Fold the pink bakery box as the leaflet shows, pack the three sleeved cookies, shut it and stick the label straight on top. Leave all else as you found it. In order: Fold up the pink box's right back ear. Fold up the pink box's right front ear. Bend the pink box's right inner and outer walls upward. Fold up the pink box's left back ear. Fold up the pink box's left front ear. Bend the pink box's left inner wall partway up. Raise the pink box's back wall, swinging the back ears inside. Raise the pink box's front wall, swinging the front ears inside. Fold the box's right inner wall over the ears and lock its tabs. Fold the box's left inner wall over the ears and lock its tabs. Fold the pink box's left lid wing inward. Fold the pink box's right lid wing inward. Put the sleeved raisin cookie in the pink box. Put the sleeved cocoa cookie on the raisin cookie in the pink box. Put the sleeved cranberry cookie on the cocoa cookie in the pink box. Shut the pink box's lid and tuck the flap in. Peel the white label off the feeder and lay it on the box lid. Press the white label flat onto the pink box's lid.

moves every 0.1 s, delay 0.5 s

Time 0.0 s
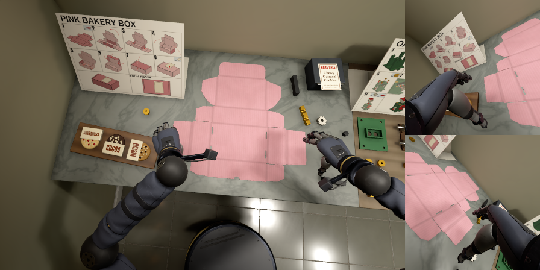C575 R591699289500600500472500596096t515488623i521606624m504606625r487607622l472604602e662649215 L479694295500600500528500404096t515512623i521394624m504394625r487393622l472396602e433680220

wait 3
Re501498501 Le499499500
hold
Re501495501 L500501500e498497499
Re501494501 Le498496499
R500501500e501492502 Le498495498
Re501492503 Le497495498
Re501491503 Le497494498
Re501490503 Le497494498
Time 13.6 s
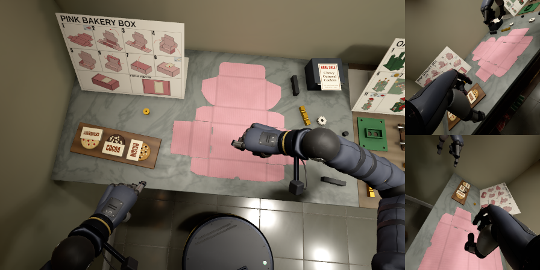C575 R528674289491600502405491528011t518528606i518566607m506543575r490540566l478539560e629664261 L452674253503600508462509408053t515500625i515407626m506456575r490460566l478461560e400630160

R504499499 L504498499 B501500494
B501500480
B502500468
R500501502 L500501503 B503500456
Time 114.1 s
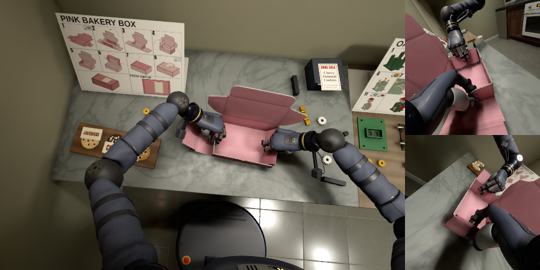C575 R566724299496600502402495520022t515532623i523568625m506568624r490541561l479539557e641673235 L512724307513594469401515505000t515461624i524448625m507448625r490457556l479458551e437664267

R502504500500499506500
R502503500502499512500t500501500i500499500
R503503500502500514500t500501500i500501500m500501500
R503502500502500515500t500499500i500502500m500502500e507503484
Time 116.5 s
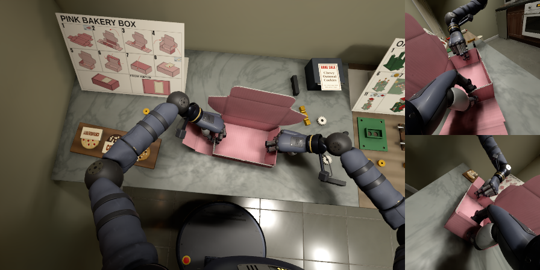C575 R567724299479598505404478519011t515537622i523563625m506563623r490544557l478541551e644674230 L512724307513594468401515505000t515461624i524448625m507448625r490457556l479458550e437664267

R500518501497500493500t502514495m499496498 Lt500483493
R500520500496500493500t501513496i499495499m500497499
R500521500495501493500t501512496
R500523500495501493500t501511497
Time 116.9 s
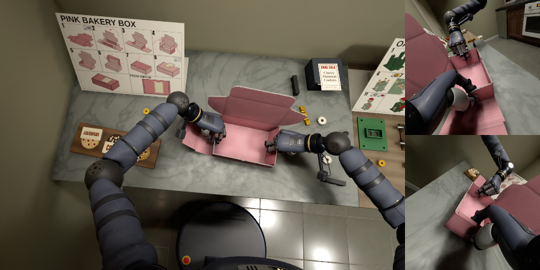C575 R567725299483598505403482519011t515537622i523562624m506562623r490544556l478542551e643674231 L512724307513594468401515505000t515461624i524448625m507448625r490457556l478458551e437664267

R501524500495500493500
R501524499494500493500
R501523499494500493500
R502522499m500501500
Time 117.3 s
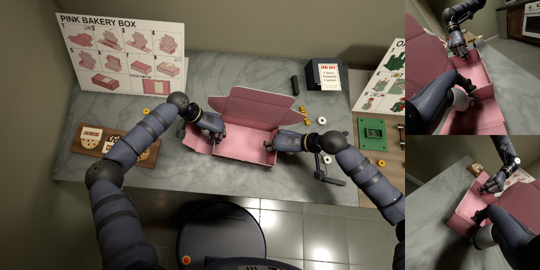C575 R567725299492600504402491520010t516537622i523561624m506561622r490543554l478542551e643673233 L512724307513594468401515505000t515461624i524448625m507448625r490457556l478458551e437664268

Rt500509497i500500499r500500502
Rt500503499i501500500m499500500r500500501
R503521498495501502500t500499500i500501500m500501500r500500501
Rt500499500i500503501m500502500
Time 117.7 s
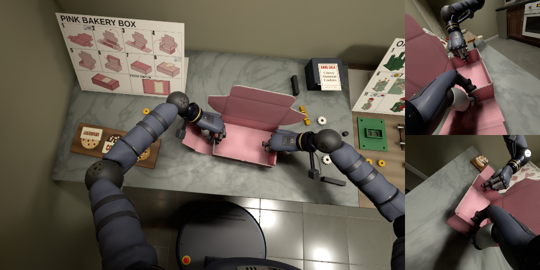C575 R567726299503600504402502520008t516536622i522558623m506559622r490543552l478542551e641672236 L512724307513594468401515505000t515461624i524448625m507448625r490457556l478458551e437664268

R505519498495501502500t500500499r500500501
R505518497496500502500
R506516498496500503500t500502499i500501500
R506507497496501503500r500500503 L501509500
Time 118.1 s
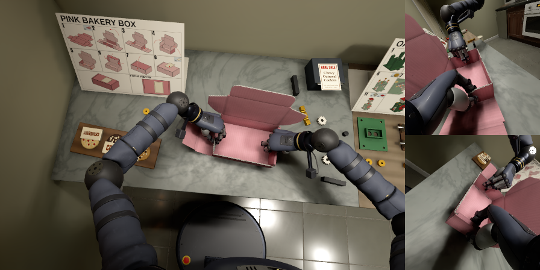C575 R567727300505600503402504520011t516533623i523558623m506560622r490542551l478542551e640672238 L512724307513594468401515505000t515461624i524448625m507448625r490457556l478458551e437664268

R505499497497501503500t500504499
R504499498497501503500r499500503
R502500500t501503500r499500504 L499509500
hold
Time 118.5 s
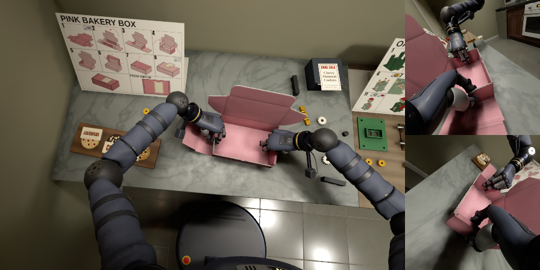C575 R566727300503600503402503519018t516529623i523561624m506562622r491542549l478542551e640673238 L512724307513594468401515505000t516461624i524448625m507448625r490457556l478458551e437664267

Rr500500503
hold
R501500501500500503500i500498499
R501497502501501507500t499499501i501503501m500504503r500499505l501498504
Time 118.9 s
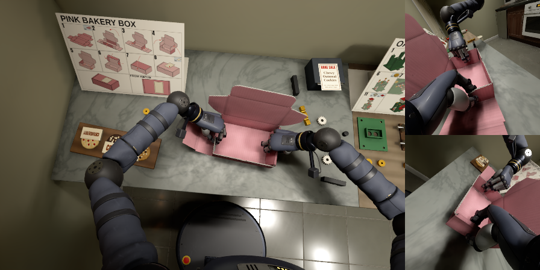C575 R567726299501600501402501520017t516531622i523563624m506563622r490543552l478542551e641672237 L512724307513594468401515505000t516461624i524448625m507448625r490457556l478458551e437664267

R501496502501501507500t500515496i500495499m500497500r500498510l501498507
R501498501500500505500t503531486i498486495m499488495r500499506l501499504
R500500502500500504500t505539479i497480492m499481490r500501500l500501499
R499501502500500504500t505536480i498486494m499487493
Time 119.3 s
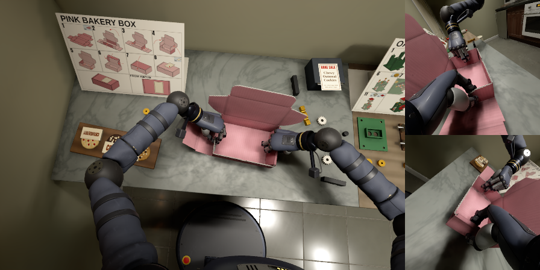C575 R567726299500600501402500520016t516532623i523563624m506563622r490543555l478542551e641672237 L512724307513594468401515505000t516461624i524448625m507448625r490457556l478458551e437664267

R499501502500500503500t505537480i499488496m500490496r500501498
R499501502500500503500m500489496r500501498l500501498
R499501502500501504500t505536479i499487495r500501498
R498501502500501504500i498485494m499487494r500500498l500501498
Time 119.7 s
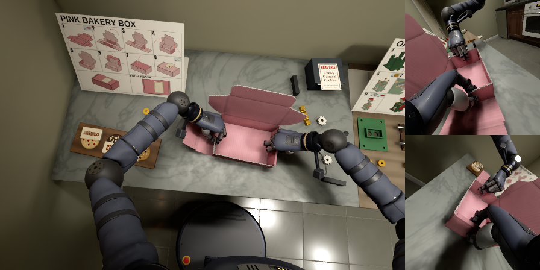C575 R567724299492600502403492521006t516537622i522557622m506557621r490542562l479540557e643673234 L512724307513594469401515505000t516461624i524448625m507448625r490457556l478458551e437664267

R498502502501500503500r499500498l500501498
R498502501501500503500
hold
hold
